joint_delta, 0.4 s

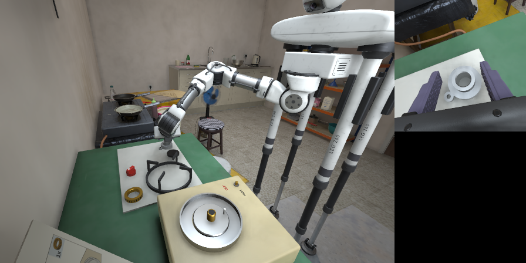R joints 59 103 -114 98 69 -103 -40, 702 -301 64, -18 -74 -65, -97 23 1, 58. Torso joints 607. Base. Camera 937 440 471, -43 -79 -44, -88 47 3

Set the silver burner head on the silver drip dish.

R498481486493482510507500 B500500500
